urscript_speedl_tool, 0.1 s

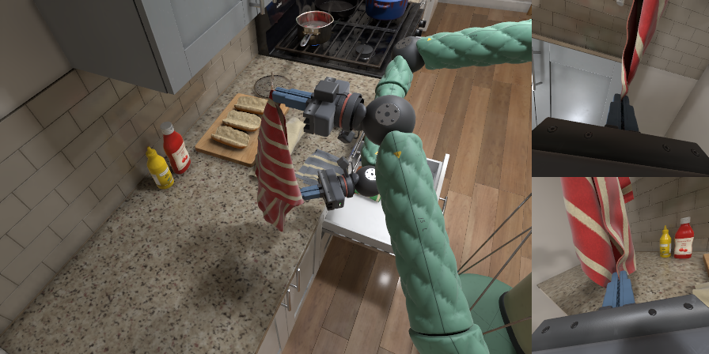R 23 779 580, -99 3 -16, -16 -3 99, 2. L -6 413 552, -88 2 47, -47 4 -88, 2. Base. Camera 1366, -6 76 64, 100 8 0

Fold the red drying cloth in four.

speedl(in_tool([0.134, 0.037, -0.056, 0.07, -0.40, -0.29]), a=5) # right
rq_move(255) # right
speedl(in_tool([-0.011, 0.074, -0.023, -0.28, 0.32, -0.53]), a=5) # left
rq_move(254) # left
set_base([0.000, 0.000, 0.00])
